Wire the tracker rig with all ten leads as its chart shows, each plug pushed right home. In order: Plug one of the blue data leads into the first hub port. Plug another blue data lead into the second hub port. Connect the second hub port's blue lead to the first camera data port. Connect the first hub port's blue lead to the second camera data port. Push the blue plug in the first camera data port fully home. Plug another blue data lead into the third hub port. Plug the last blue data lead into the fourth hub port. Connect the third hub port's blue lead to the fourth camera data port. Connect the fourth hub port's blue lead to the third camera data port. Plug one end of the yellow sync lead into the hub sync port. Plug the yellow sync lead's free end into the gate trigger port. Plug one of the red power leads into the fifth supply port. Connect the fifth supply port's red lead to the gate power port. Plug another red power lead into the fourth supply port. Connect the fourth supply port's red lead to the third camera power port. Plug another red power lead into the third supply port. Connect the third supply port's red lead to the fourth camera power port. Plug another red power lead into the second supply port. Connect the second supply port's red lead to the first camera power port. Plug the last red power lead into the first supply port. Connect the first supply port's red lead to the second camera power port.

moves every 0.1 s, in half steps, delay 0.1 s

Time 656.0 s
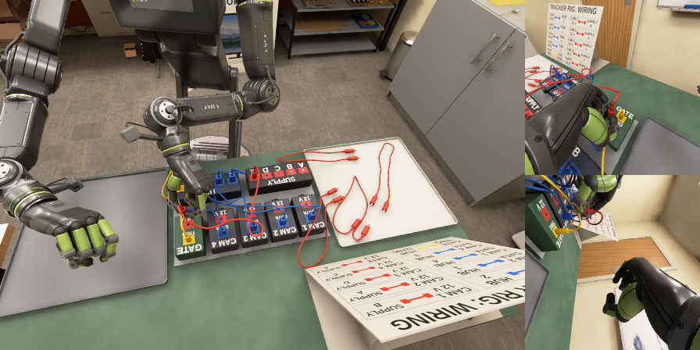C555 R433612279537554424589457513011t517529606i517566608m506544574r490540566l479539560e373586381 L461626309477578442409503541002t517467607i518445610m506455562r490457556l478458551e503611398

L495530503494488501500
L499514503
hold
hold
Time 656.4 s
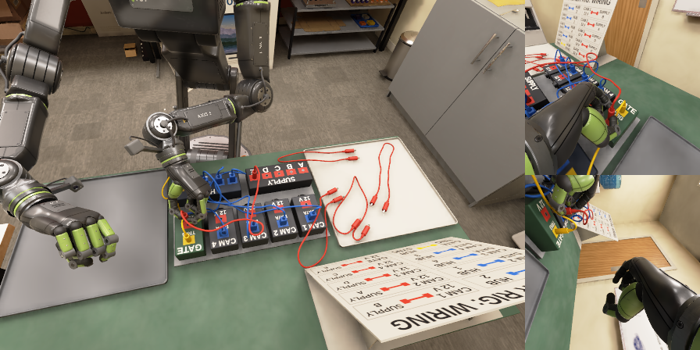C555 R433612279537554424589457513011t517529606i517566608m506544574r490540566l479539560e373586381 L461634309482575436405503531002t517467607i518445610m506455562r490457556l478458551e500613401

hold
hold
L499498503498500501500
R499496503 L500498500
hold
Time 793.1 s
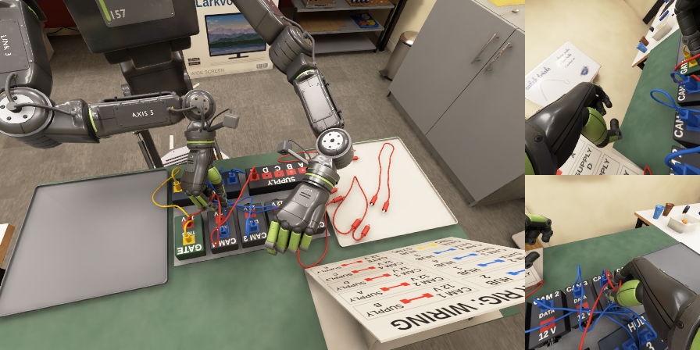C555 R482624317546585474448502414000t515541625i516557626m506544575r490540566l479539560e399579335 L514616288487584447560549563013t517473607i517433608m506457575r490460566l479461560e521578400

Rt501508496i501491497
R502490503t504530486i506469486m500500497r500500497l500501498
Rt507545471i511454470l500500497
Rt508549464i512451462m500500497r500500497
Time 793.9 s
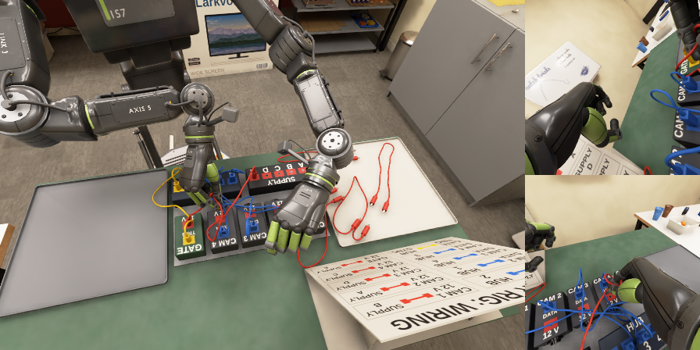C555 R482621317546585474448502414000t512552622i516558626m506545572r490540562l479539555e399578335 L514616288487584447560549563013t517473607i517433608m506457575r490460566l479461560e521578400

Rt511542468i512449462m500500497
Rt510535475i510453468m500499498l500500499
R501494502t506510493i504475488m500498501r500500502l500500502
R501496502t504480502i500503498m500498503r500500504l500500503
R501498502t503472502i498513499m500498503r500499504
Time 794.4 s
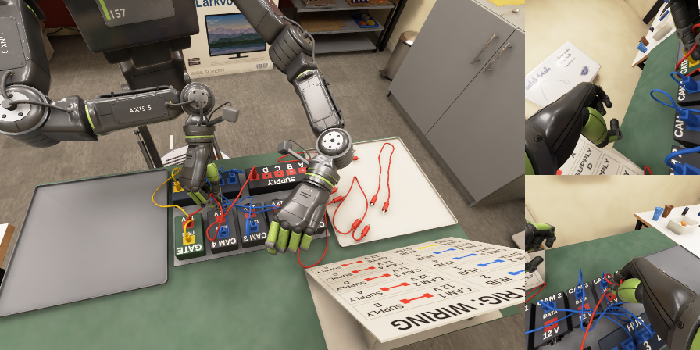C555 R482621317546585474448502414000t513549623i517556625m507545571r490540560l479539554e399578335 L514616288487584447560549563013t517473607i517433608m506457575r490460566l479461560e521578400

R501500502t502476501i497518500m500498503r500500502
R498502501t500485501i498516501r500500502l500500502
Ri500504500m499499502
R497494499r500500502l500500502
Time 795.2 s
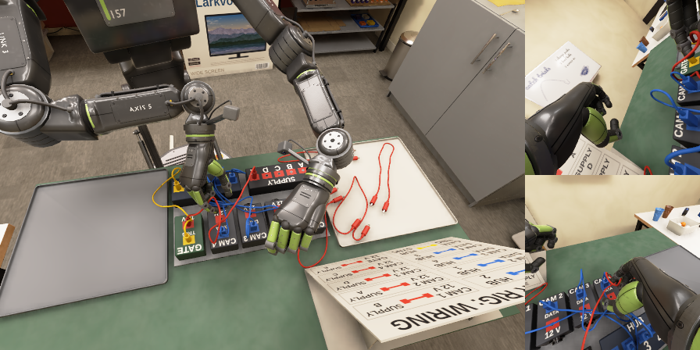C555 R483619317546585474449502414020t515523624i515572625m506543575r490540565l478539559e400577335 L514616289487584447560549563013t517473607i517433608m506457575r490460566l479461560e521578400

R498460501
R498454501e504474491
R498456501i500498500
R498464501
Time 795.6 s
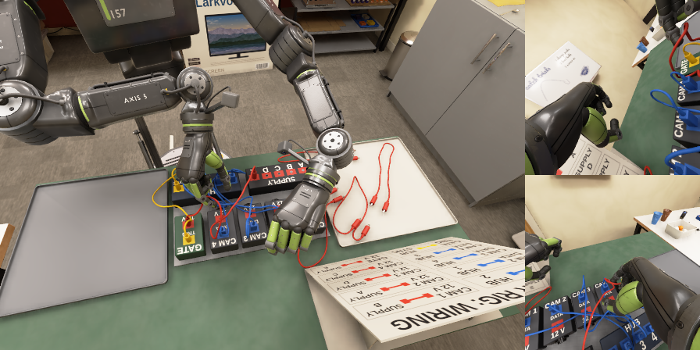C555 R483612317546585474449502414020t515523624i515572625m506543575r490540566l478539559e400574333 L514616289487584447560549563013t517473607i517433608m506457575r490460566l479461560e521578400

R498478501
Rm500501500
hold
hold
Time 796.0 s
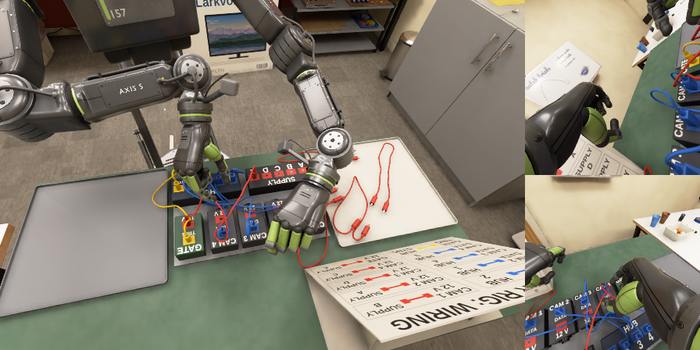C555 R483607317546585474449502414019t515523624i515570625m506544574r490540566l478539559e400572333 L514616289487584447560549563013t517473607i517433608m506457575r490460566l479461560e521578400

hold
Ri500500501
R497498502i500500501
Ri500499500
Ri500499499
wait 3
Lt500501501i499498503
Lt501508510i498490512
Lt500522517i497476517
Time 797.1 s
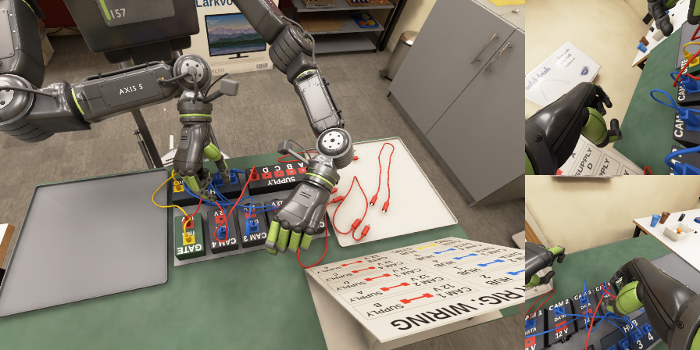C555 R483607317546585474449502414019t515523624i515570625m506544575r490540566l478539559e400572333 L514616289487584447560549563017t517475609i516430613m506457575r490460566l479461560e521578400

Lt500532515i499468512
Lt500531507i500474504
Lt498518500i501486499
Lt498509499
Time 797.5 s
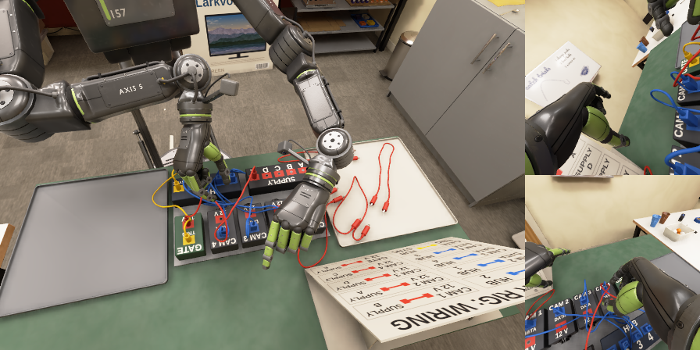C555 R483607317546585474449502414019t515523624i515570625m506544575r490540566l478539559e400572333 L514616289487584447560549563068t517509624i515395624m506457575r490460566l479461560e521578400

hold
Lt499499500i500501500
R494498499500496500500 L496496505503498498500t500495501i500504501
R491498496498490501500 L494496509509494499500t500493501i500506501
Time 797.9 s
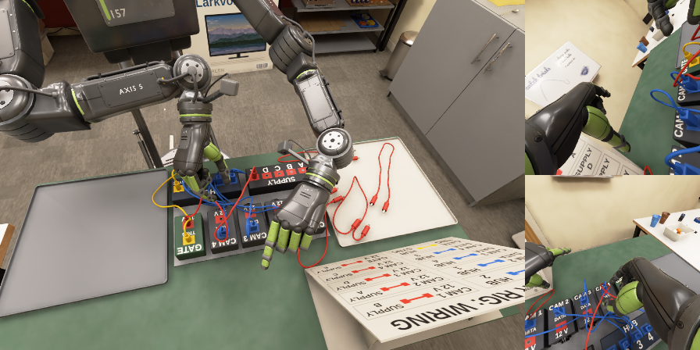C555 R482607317546585475449502414019t515523624i515570625m506544575r490540566l478539559e400572332 L514616289488584448560548564069t515511623i515397624m506457575r490460566l479461560e522578401

R484498493498482504500 L491494515516490499500t500493501i500509501
R480498491498474504500 L485496521522486498500i500508501
R477498489496468505500 L483494525527484498500i500506500
R472498489496464505500e439484481 L482496528529484498500i500505500
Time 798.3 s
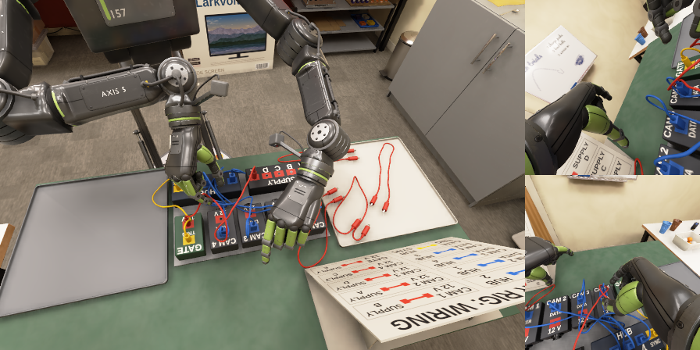C555 R479607315547586481466498406019t515523624i515570625m506544575r490540566l478539559e391570329 L512616293493592461554537576057t515504625i515406625m506457575r490460566l479461560e527573404

R471498492495464503500e438482484 L484496527532484499500i500505500
R472500494493466504500e439484488 L484496527533482501500t500499499i500505500
R474500492493466504500 L486496523527480502500t500496500i500505500
R472498494495464503500 L489498521520476502500t500495500i500505500
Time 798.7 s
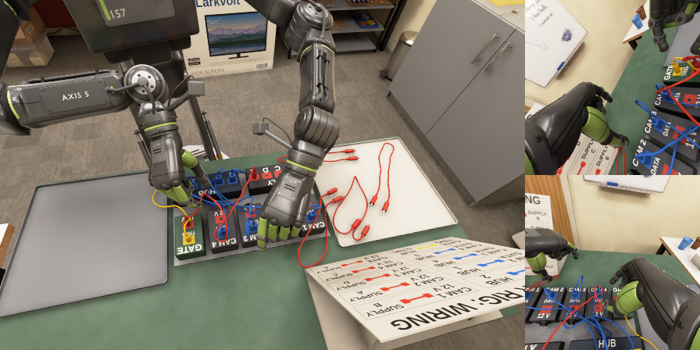C555 R474608314548587489489493401019t515523624i515570625m506544575r490540566l478539559e380568327 L509616299497598480544520587053t515503624i515412625m506457575r490460566l479461560e530566404

R474498495492466503500 L490498518514470500500t500495500i500505500
R475498497489470502500 L491496515508466502500t500496500i500505500e509468499
R474498500484478505500 L492496514504464502500t500496500i500505500e508476502
R475498501477488505500 L493496511504464502500t500496500i500505500e504484502
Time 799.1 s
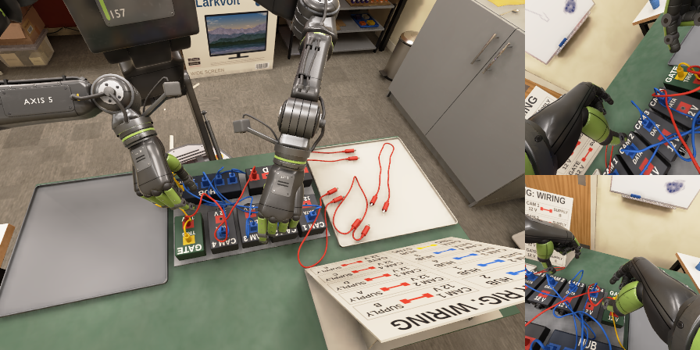C555 R468608313547588494513486402019t515523624i515570625m506544575r490540566l478539559e367565326 L508617302499599488523512597044t515497625i515418625m506457575r490460566l479461560e532560404

R476500503473496505500 L493498511504464502500t500496500i500505500
R476504503469502507500 L493498511504464502500t500496500i500505500
R477502505465504505500e504510502 L492500514504464502500t500496500i500505500
R478500506464502503500 L493498511504464502500t500496500i500505500
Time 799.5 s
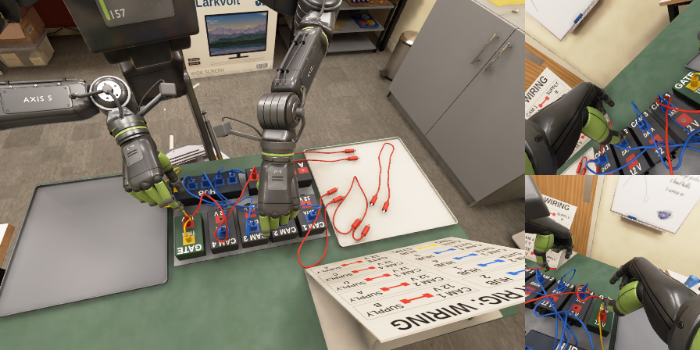C555 R463608312544587476517466407019t515523624i515570625m506544575r490540566l478539559e364566327 L507617305500600491496509600037t515492625i515424625m506457575r490460566l479461560e533557404

R477500505464502503500 L493498511504464502500t500496500i500505500
R474504504466502502500 L493498511504462502500t500495500i500505500
R477504505466500502500 L494498513502464503500t500495500i500505500
R475504506464498503500e496512505 L494498513501464502500t500495500i500505500
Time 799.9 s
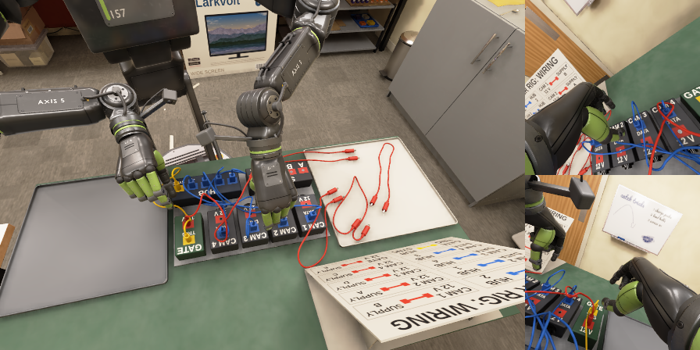C555 R457609312542577451517441421019t515523624i515570625m506544575r490540566l478539559e363571328 L505617307500600494465506594027t515486624i516431625m506457575r490460566l479461560e531558402

R475502506463498502500e493510504 L494498513502464503500t500495500i500505500
R475502506464496499500e493514507 L493498511502464503500t500495500i500505500
R476504508467496499500 L494498513502464503500t500495500i500505500e484496482
R476504508467496499500 L494498513502466503500t500495500i500505500
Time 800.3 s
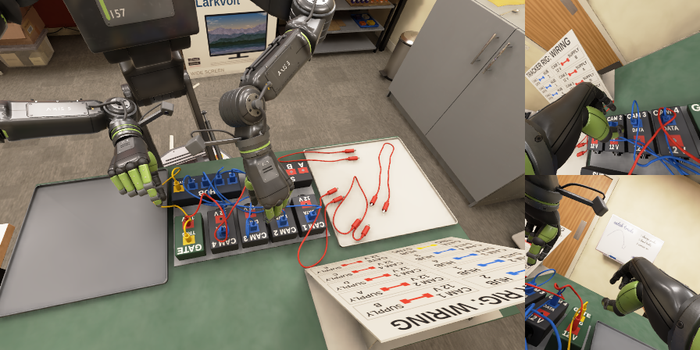C555 R452609313543561434518422440019t515523624i515570625m506544575r490540566l478539559e361573329 L504617310499600495441503581019t515480625i516437626m506457575r490460566l479461560e528558399

R481502507471496499500 L496498512502464503500t499495500i500505500
R487502506480496498500 L494500513502464503500t499494500i500506500
R493500504487498498500 L494498513502464503500t500494500i501506500
L497498514502464503500t500494500i501506500
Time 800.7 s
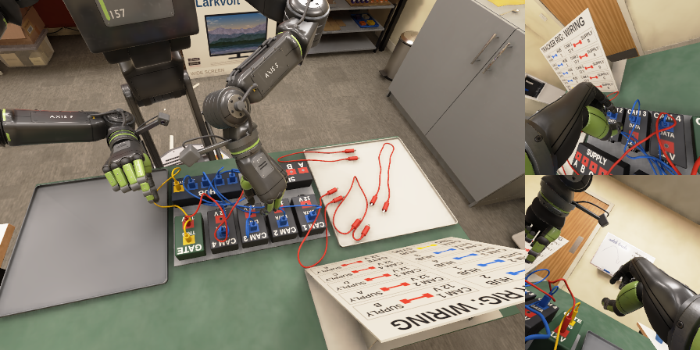C555 R449609313546550426519413454019t515523624i515570625m506544575r490540566l478539559e359575330 L503617312498600496424501564010t515475625i516442626m506457575r490460566l479461560e526559397

R499498503 L495500515500466504500t500494500i501506500
L494500513500466504500t500494500
L496498512499472503500t500494500
L498498508501480502500t500494500
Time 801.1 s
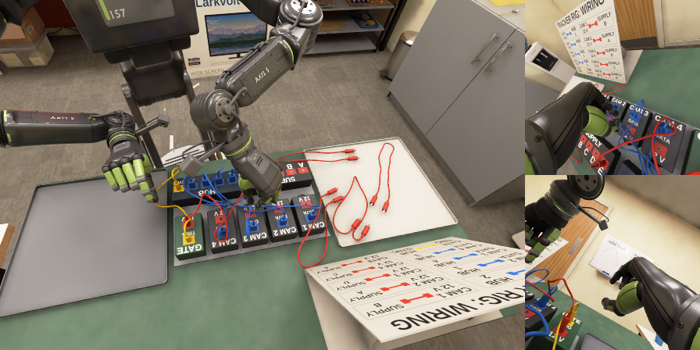C555 R449609313546549425519413455019t515523624i515570625m506544575r490540566l478539559e359576331 L502617314495600495409498542000t515468625i517450625m506457575r490460566l479461560e522561394

L499498506501490502500t500494500
L499498503500496500500t500494500
Lt500493499
Lt500495498i500502499m500500499r500500499l500500499
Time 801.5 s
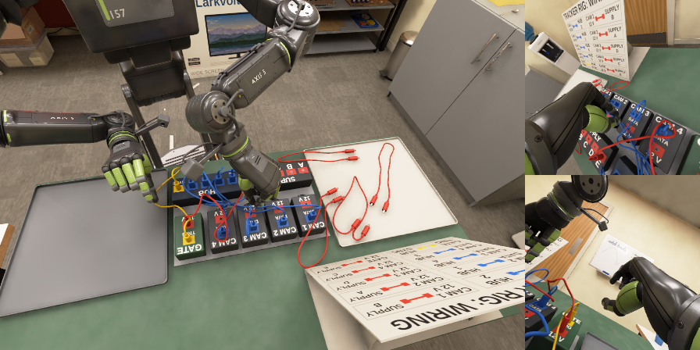C555 R449609313546549426519413455019t515523624i515570625m506544575r490540566l478539559e359576331 L501617315495600495407497536000t515462625i517450625m506457575r490460566l479461560e520561393

Li500503499m500500498r500500498l500499498
Li500502499m500500497
Li500501500m500500498
R502496503 Lt501495499i500502500r500499499l501500499
Lt501494499m500500499r500499498
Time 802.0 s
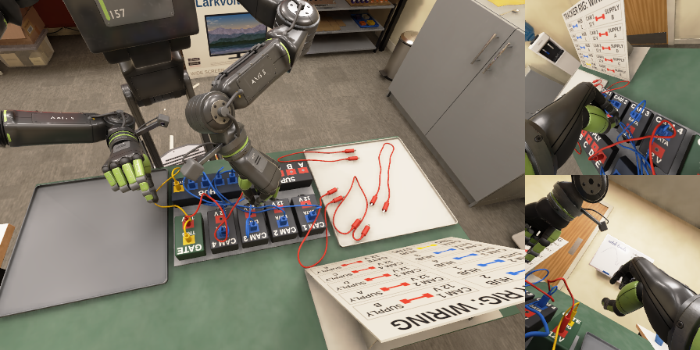C555 R449609313546549426519413455019t515523624i515570625m506544575r490540566l478539559e359576331 L501617315495600495407497536000t514462624i517451625m506457572r490460565l478460558e520561392

Lt501494499i501504499m500500498l500500498
Lm500500498r500500498
Lm500500498r500500498l500500498
L499500503m500500498e499494498
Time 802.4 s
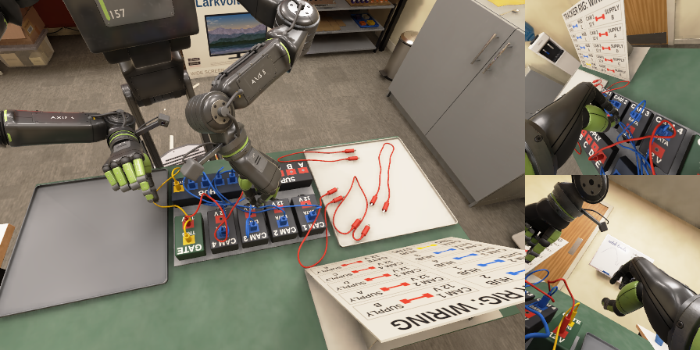C555 R449609313546549426519413455019t515523624i515570625m506544575r490540566l478539559e359576331 L501617315495600495407497536000t515461625i517449625m506456570r490459562l478460556e520561392

L500508504i500504498
L500520504r500499499
L500540504
L499552506t501496498i501504499
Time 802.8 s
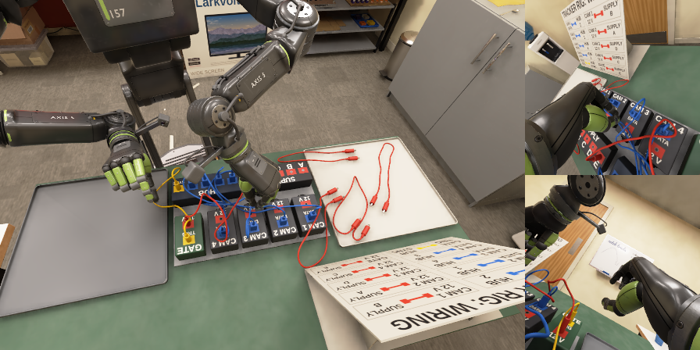C555 R449609313546549426519413455019t515523624i515570625m506544575r490540566l478539559e359575331 L501621315495600495407497536000t515461625i517449625m506456568r490459561l479460555e520562393

L500558507i501504499l500499500
L499554506
L499544506
L500534507e494510499
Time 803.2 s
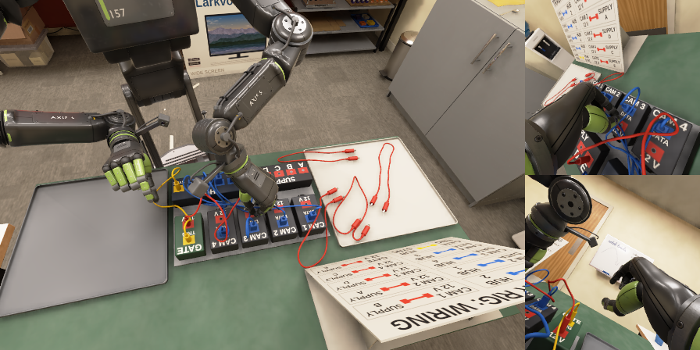C555 R449609313546549426519413455019t515523624i515570625m506544575r490540566l478539559e359576331 L501633316495600495407497536000t515461624i517449625m506456568r490458561l478460555e518568393

L496522512t501486495i503517493e498506501
L492510517t503476489i505527486m500500499r500500499l501500499
L489506523t503473487i506530483m500500497r500500497l500499498
L486506530
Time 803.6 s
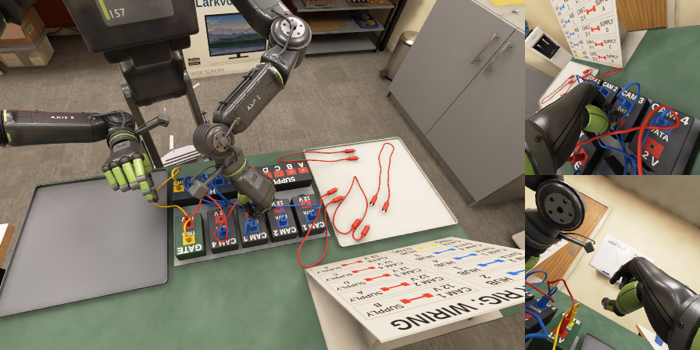C555 R449609313546549426519413455019t515523624i515570625m506544575r490540566l478539559e359575331 L500637318495600495407497536000t515459623i517450625m506456568r490458560l479459555e518570394

L483504534i506530483m500500497l500499498
L482506535t504474488m500499498r499499498l500499498
L482506532m500499498
L484508531m500499498
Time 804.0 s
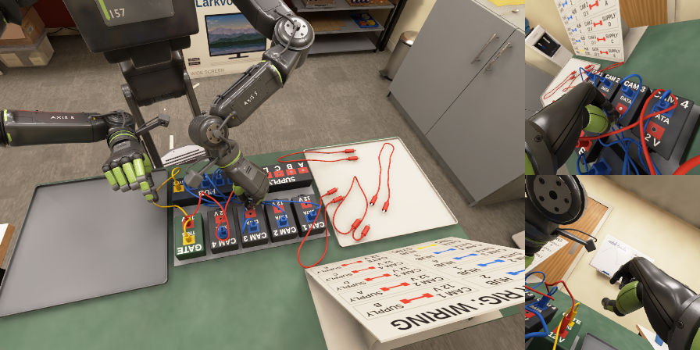C555 R449609313546549426519413455019t515523624i515570625m506544575r490540566l478539559e359575331 L497637324495600494407498536000t514457623i517450625m506456564r490458557l478458552e520571396

R501498502 L484514531r500499499
L486516527
L490510522
L496486509
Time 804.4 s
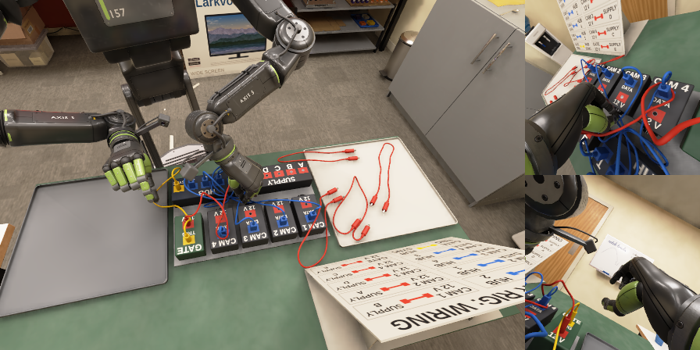C555 R449609313546549426519413455019t515523624i515570625m506544575r490540566l478539559e359576331 L494639329495600495407497536000t513458623i517451625m506455563r490457556l478458551e521574398

L499462503e507478496
L500444500e510466494
L500430500
L500428500
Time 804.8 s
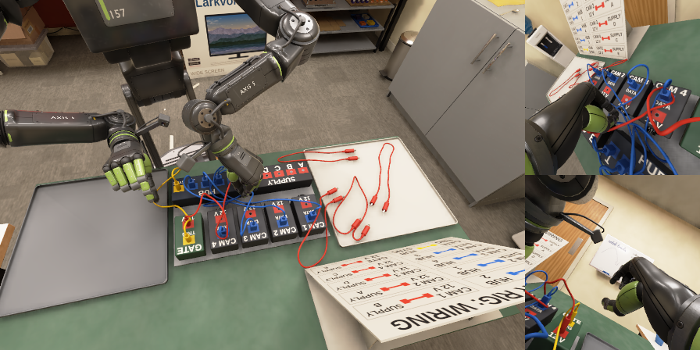C555 R449609313546549426519413455019t515523624i515570625m506544575r490540566l478539559e359576331 L493628329495600495407497536000t512458623i517451625m506455563r490457556l478458551e523568397

L501442502
L501462502
L501480502
hold
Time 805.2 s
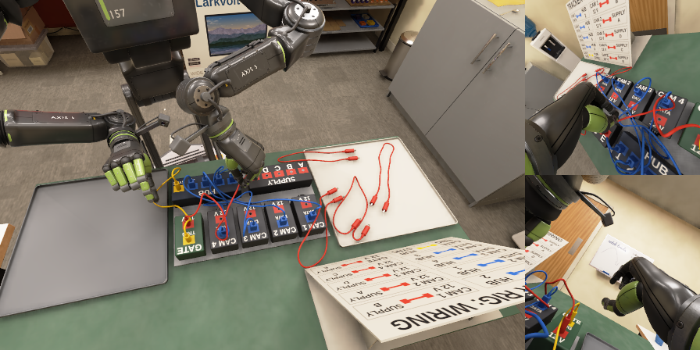C555 R449609313546549426519413455019t515523624i515570625m506544575r490540566l478539559e359576331 L494620329495600495407497536000t512458623i517451625m506455563r490457556l478458551e524564397

L499498503
hold
Lt505475488i505526486 B500501500
Lt504483493i503517492m500499498r500499498l500499498 B499509500
Lt503492497i502509497m500499497 B497523499
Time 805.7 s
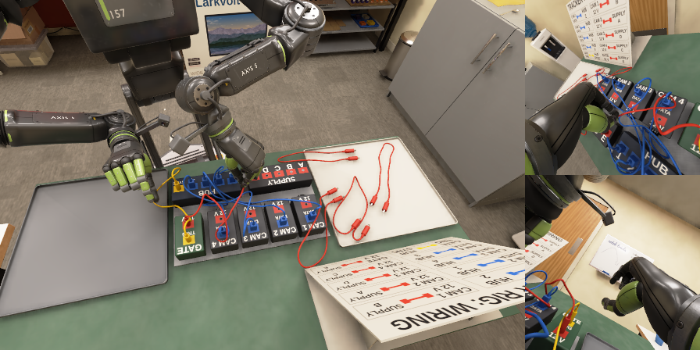C555 R449609313546549426519413455019t515523624i515570625m506544575r490540566l478539559e360576331 L494620329495600495407497536000t512458623i517451625m506455563r490457556l478458551e525564397

Lt502500499i501501499m500499498 B496538498
Li501501499m500501502r500501502l501501501 B495548498
Lt501500499m500501505r500502504l501502503 B494554499
Lt501497499m500502506r500502504l501502504 B494555499
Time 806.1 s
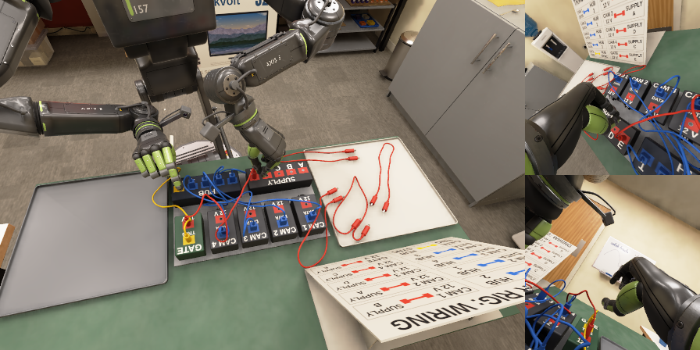C555 R464609323545549425519413455019t515523624i515570625m506544575r490540566l478539559e372576339 L508620339495600495407497536000t513462623i518452625m506455562r490457555l478457550e537564405

Lr500501503l501502503 B495550498
Lm500501503r500500502 B496540498
Ll500501501 B497528499
Lm500500501r500500501l500500501 B498513500
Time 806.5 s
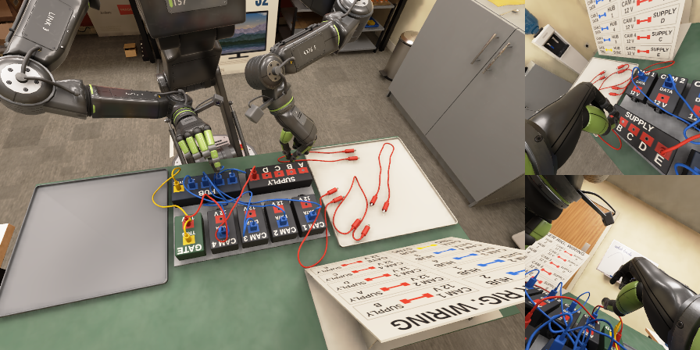C555 R481609335545549425519413455019t515523624i515570625m506544575r490540566l478539559e389576351 L526620350495600495407497537000t514463624i518452625m506457567r490458559l479460554e555564416

hold
hold
hold
Lt500497498i500498500
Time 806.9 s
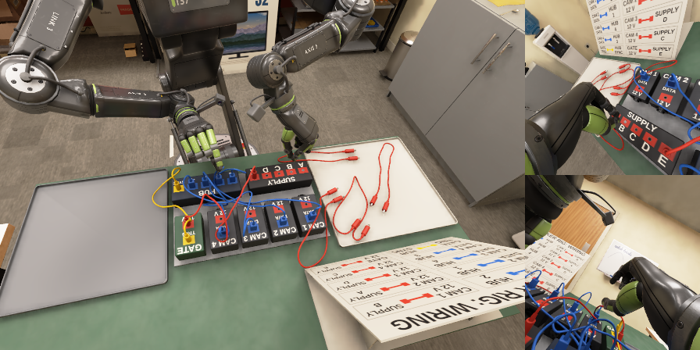C555 R480609334545549425518413454019t515523624i515570625m506544575r490540566l478539559e391576353 L525620350495600495407497537000t514463624i518452625m506456568r490458560l478460555e557564418

hold
hold
Lt501497499
hold
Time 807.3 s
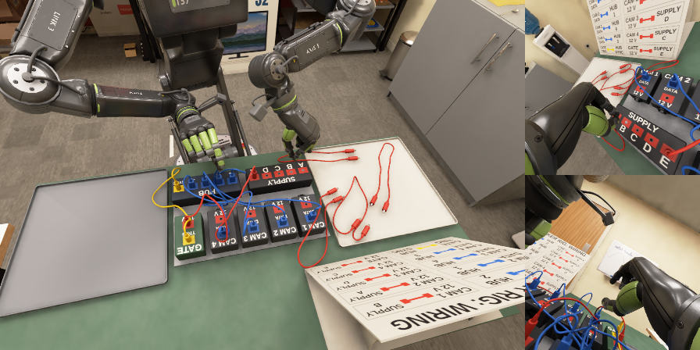C555 R481609335545549425518413454019t515523624i515570625m506544575r490540566l478539559e392576353 L526620351495600495407497537000t513463623i518452625m506456568r490458560l478460555e557564418

hold
L511500507500506500500i501498500
L527502516500512500500t500499500i500495501m500500501r500501501l501500501
L545506526500522500500t500506500i499488502m500500504r500501503l500500502
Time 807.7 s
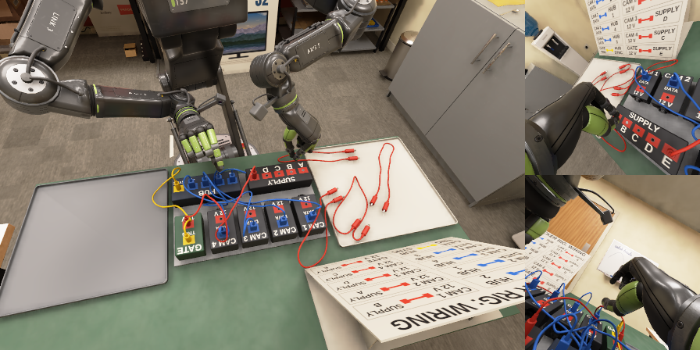C555 R481609335545549425518413454019t515523624i515570625m506544575r490540566l478539559e392576353 L528620351495600495408497539000t514463623i519452625m506456568r490458560l478460555e558564419

L559510534502530499500t500511501i498481502m500500506r500501505
L566512539501534497500i498482501r500501505l500500502
L567512541501536497500t501506501i498489499m500500503r500500502l500500502e556486578
L569512540501536497500r500500501e551482582
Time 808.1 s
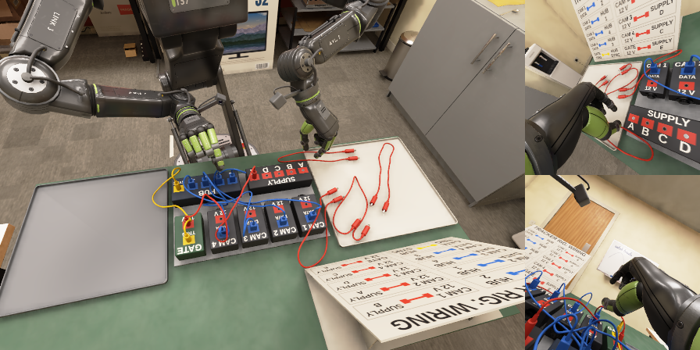C555 R481609335545549425518413454019t515523624i515570625m506544575r490540566l478539559e392576353 L540623358496600497419498559012t514473624i517435627m506457573r490460565l478460557e569563432

L569512540502536499500t501500500e543482581
L569512540502536499500i499500500
L569512540499534498500t500499500l501501501
L567512541499534498500
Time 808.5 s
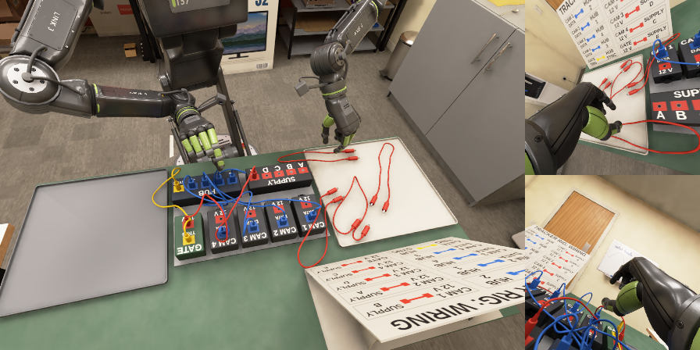C555 R481609335545549425518413454019t515523624i515570625m506544575r490540566l478539559e392576353 L558626368497600499441499581013t515473624i515433626m506457574r490460566l478460558e581559455

L567512541501536497500
L569510540501536497500
L566512539501536497500
L564512538499536498500e505482546
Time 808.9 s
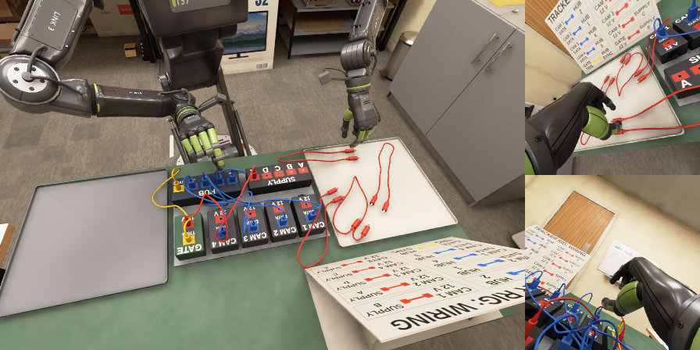C555 R481609335545549425518413454019t515523624i515570625m506544575r490540566l478539559e392576353 L573629377499600500465499594013t515473624i515433626m506457574r490460566l479461559e583556470

L560510536499532498500
L547504527499524498500
L530504519499516498500
L514500510499510498500
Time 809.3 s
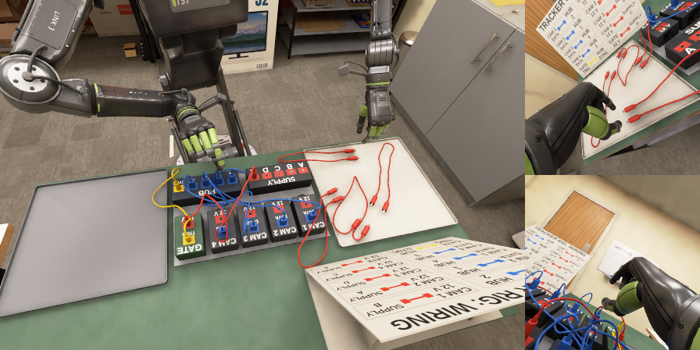C555 R482609335545549425518413454019t515523624i515570625m506544575r490540566l478539559e392576353 L584631383500600500483500599013t515473624i515433626m506457574r490460566l479461559e584553477

L502498503t501499501
hold
Lt500499500
hold
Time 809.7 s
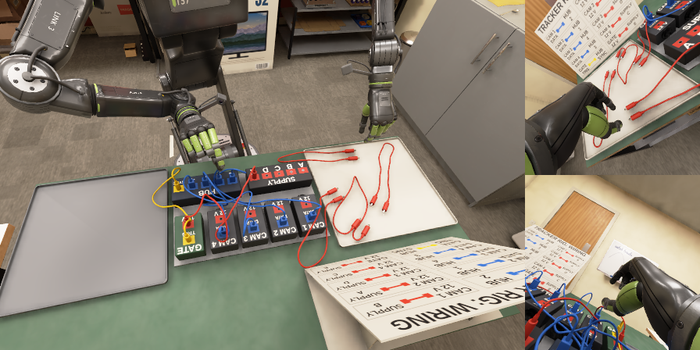C555 R481609335545549425518413454019t515523624i515570625m506544575r490540566l478539559e392576353 L584632383500600499485501599012t515471624i515433626m506457574r490460566l479461559e584553477

hold
L496498500
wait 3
L484510501
L469526500
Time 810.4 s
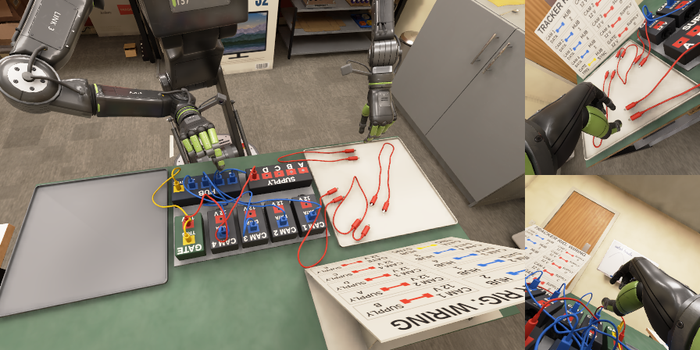C555 R482609335545549425518413454019t515523624i515570625m506544575r490540566l478539559e392576353 L584632383500600499485501599012t515472624i515433626m506457574r490460566l479461559e584554477

L457544499500502500500
L450554498
L458550500
L476538499
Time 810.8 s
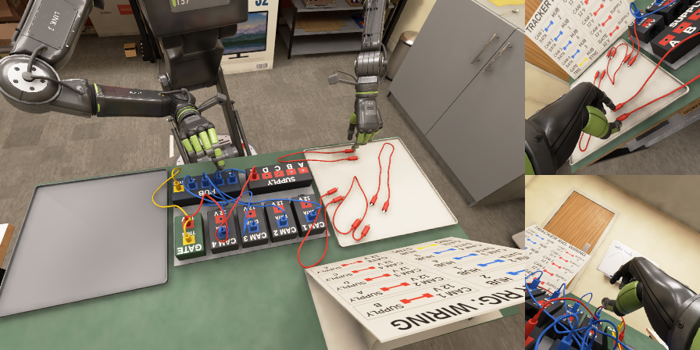C555 R481609335545549425518413454019t515523624i515570625m506544575r490540566l478539559e392576353 L575642382500600500486500599012t515472624i515433626m506457574r490460566l479461559e583559473

L492522498500502500500
L502512499
L510504501
L517500504
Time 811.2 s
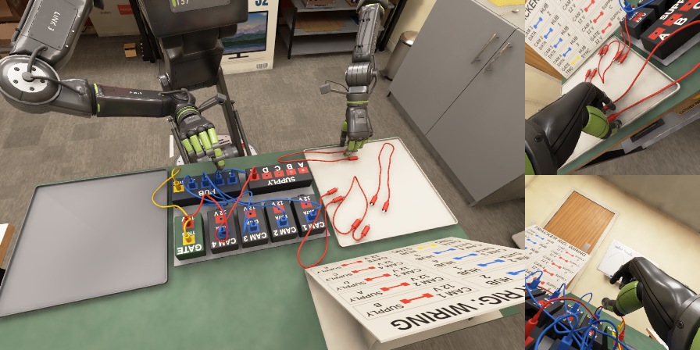C555 R481609335545549425518413454019t515523624i515570625m506544575r490540566l478539559e392576353 L573647382500600500487500599011t515471624i515433626m506457574r490460566l479461559e583561472

L519500505
L515500502t500502501
L511502503t500501501
L504502502
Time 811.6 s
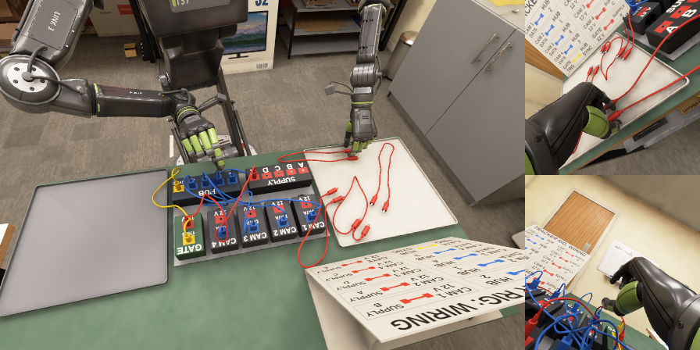C555 R481609335545549425518413454019t515523624i515570625m506544575r490540566l478539559e392576353 L577648382500600500487500599011t515471624i515433626m506457574r490460566l479461559e583561472

L499502503t500502500
hold
Lt500503500
Li500501499
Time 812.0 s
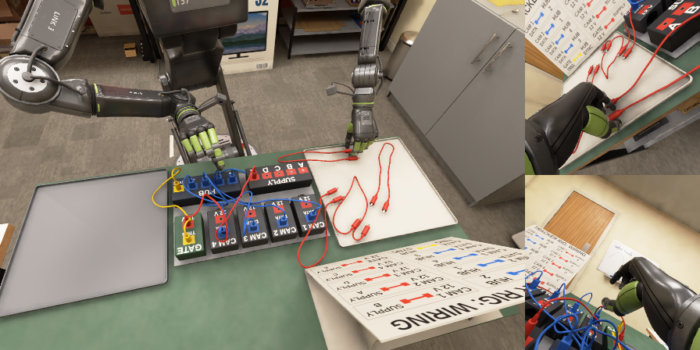C555 R481609335545549425518413454019t515523624i515570625m506544575r490540566l478539559e392576353 L578648382500600499487500599010t515470624i515433626m506457574r490460566l479461559e583561472

Lt500497501i500507500
Li500506500
Lt500496500
Lt500494499i501509499
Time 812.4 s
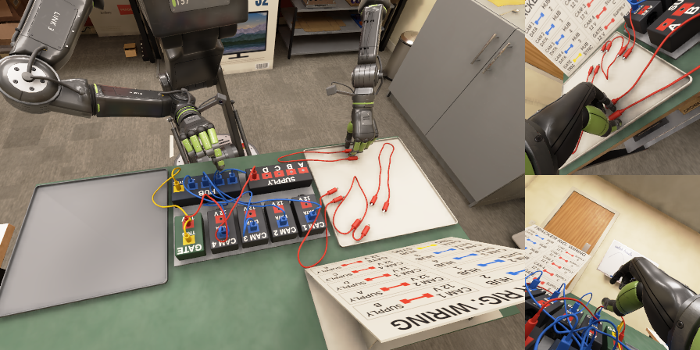C555 R481609335545549425518413454019t515523624i515570625m506544575r490540566l478539559e392576353 L578648382500600499487501599007t515468625i515436626m506457574r490460566l479461559e583561472

Lt500494499i501509499
Li501509499
Lt500500499i501505499
Lt500496499i501509497m500500499r500500499
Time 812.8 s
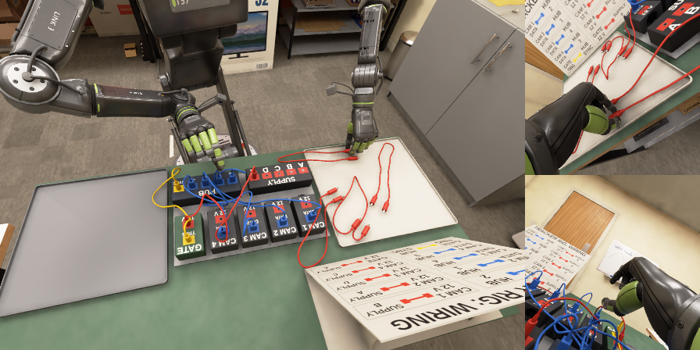C555 R481609335545549425518413454019t515523624i515570625m506544575r490540566l478539559e392576353 L578648382500600499487501599001t515465624i515440627m506457574r490460566l479461559e583561472

Lt501492497i502512495m500500497r500500497l500500497
L498498501i502511496
L498492501t501490497m500500497r500500497l501500497e501492494
L498480501t501491498m500500497r500500497l501499498
